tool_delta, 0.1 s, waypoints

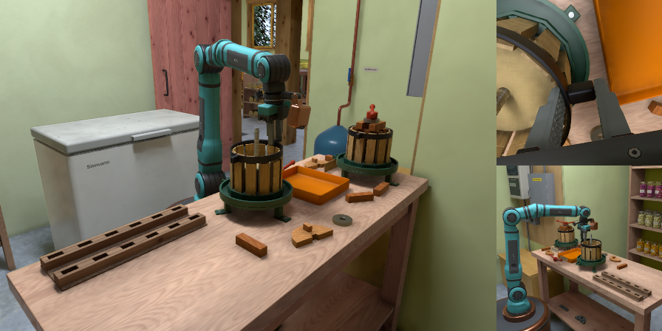R 89 285 1107, 5 100 5, 68 -7 73, 30. Base. Camera 500, 0 32 95, 100 0 0

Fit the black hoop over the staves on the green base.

R501500500500499500512
